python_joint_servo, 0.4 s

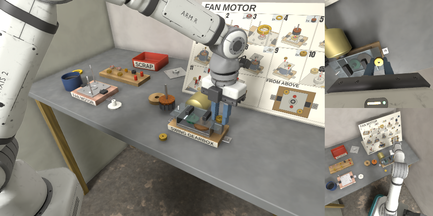R joints 77 32 91 -1 56 159, 189 -560 76, -1 0 -100, -82 -57 1, 24. Torso joints 498. Base. Camera -285 -359 461, 82 -6 -56, -12 -99 -8
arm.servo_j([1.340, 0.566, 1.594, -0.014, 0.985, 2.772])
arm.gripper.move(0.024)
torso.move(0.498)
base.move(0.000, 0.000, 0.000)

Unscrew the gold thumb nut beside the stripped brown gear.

arm.servo_j([1.340, 0.562, 1.599, -0.010, 0.983, 1.813])
arm.gripper.move(0.014)
